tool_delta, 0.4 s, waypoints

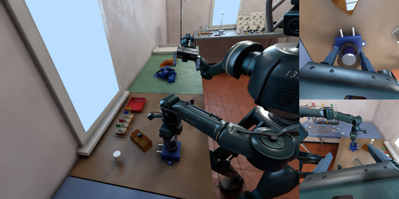R 161 298 750, -20 38 -90, -96 -25 11, 110. L 41 531 457, -1 100 0, 56 1 83, 63. Base. Camera 603, -6 54 84, 99 10 0

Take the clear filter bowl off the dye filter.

R500500500 L500500500500500502478 B500500500
